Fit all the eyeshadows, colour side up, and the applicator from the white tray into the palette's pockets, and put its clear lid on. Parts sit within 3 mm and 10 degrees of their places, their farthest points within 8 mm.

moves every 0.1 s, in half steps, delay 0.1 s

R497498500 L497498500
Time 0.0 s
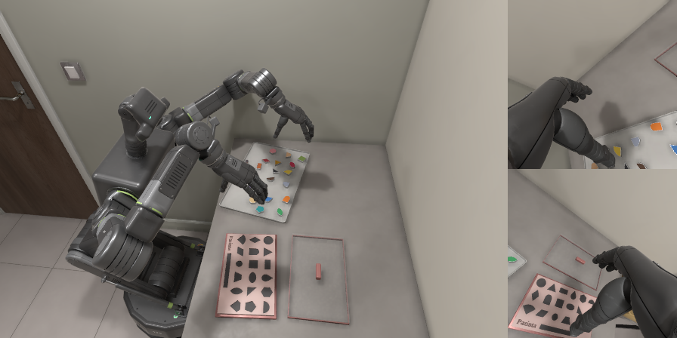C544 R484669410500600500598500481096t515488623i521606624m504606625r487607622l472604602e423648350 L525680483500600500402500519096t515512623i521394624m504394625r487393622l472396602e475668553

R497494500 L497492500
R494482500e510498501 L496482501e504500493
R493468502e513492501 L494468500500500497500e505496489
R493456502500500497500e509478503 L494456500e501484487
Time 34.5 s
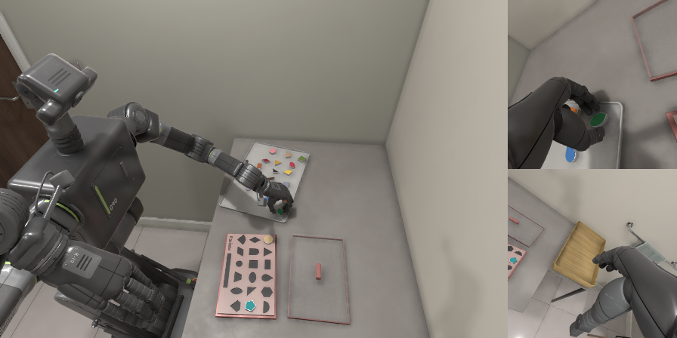C544 R441624315500600500598500481096t515488623i521606624m504606625r487607622l472604602e379630278 L513743452500600500403500476025t515474624i524433625m507433625r490460566l478461559e436708504

L501504501t500495500i500504500m500504500
Lt500496500i500504500m500505500
Lt500501500i500505500m500505500
Lt500499500i500501500m499500500
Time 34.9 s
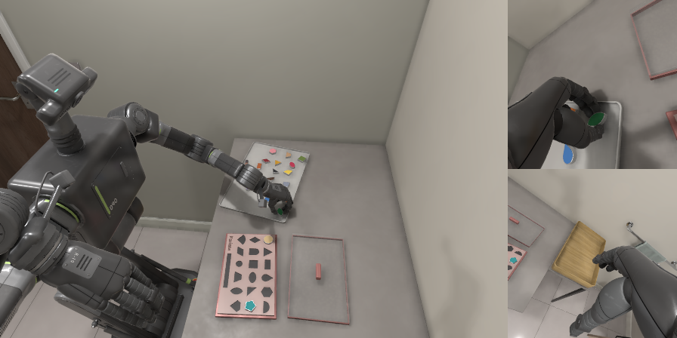C544 R441624315500600500598500481096t515488623i521606624m504606625r487607622l472604602e379630278 L513744452500600500403500476018t515470624i524437625m507436625r490460566l478461559e436708503

Lt501494498i500501499m500501499r500500499
Lt501488497i499502499m500501499r500500497l501500497
L500496500t501490497m500503498
L500486500i499504499r500500497
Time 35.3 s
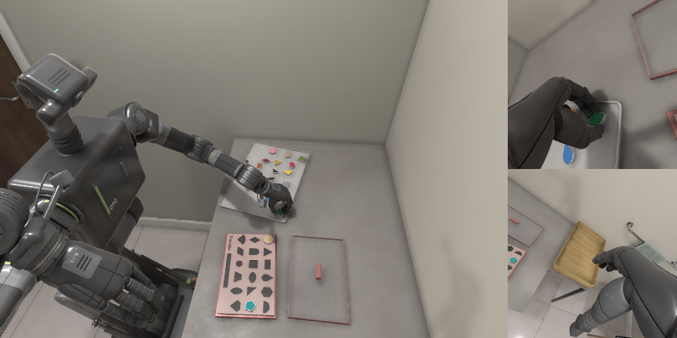C544 R441624315500600500598500481096t515488623i521606624m504606625r487607622l472604602e379630278 L513744452500600500403500476016t515469624i524437625m506437625r490460565l479461559e436708503

L500472497500506500500t500493498m500504498r500500497l501499497
L494456492500514500500m500504499
L488454478500522500500r500500497
L482460461500532500500r500499497l500500498
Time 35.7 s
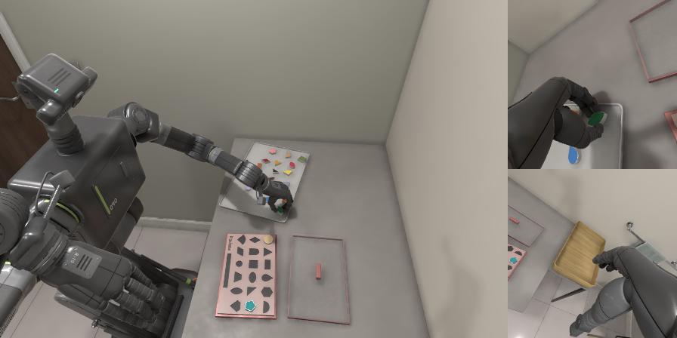C544 R441624315500600500598500481096t515488623i521606624m504606625r487607622l472604602e379630278 L513739451500600500402500480016t515468624i523437625m506437625r490460561l479460555e437707504

L475474448500538500500
L473482444500540500500r500499497l500500498e510492504
L471490441500540500500
L471494444500540500500
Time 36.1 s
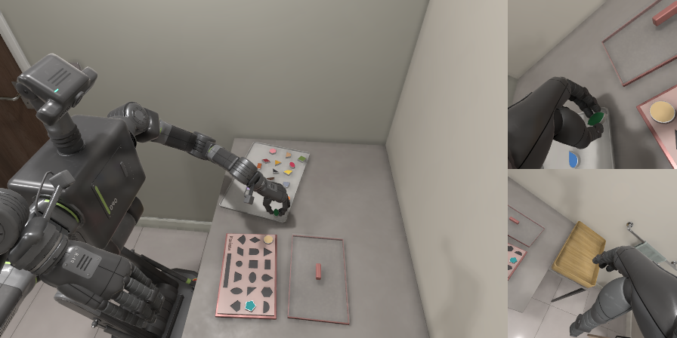C544 R441624315500600500598500481096t515488623i521606624m504606625r487607622l472604602e379630278 L509733443500600500400500501016t515468624i523437625m506437625r490459559l479460553e439705505

L471496441497540500500r500499499l500499499
L471498441499540501500
L471498441499540501500
L471500441499540501500r499499499l500499499
